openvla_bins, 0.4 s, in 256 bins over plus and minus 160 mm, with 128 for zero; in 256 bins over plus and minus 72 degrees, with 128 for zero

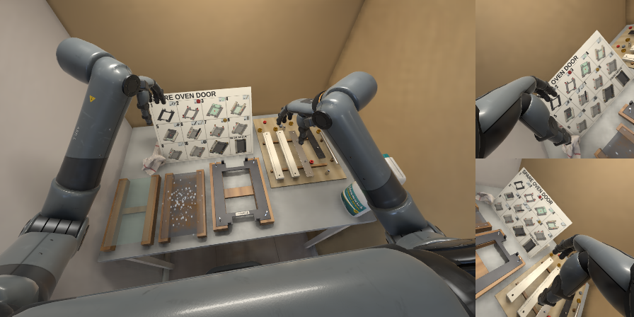R 173 -92 584, 0 57 82, -47 -72 50, 85, tips 17 -4 123, 28 97 125, 6 97 125, -17 97 121. L -261 -153 565, -1 58 82, -10 81 -58, 79, tips 17 1 124, 28 -94 125, 6 -94 125, -17 -94 121. Base. Camera 674, 0 -57 -82

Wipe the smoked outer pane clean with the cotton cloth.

128 128 128 128 128 128 225 128 128 128 128 128 128 128 128 128 128 128 128 83 178 193 128 120 115 193 128 124 128 128 129 128 128 130 128 128 129 128 128 128 128
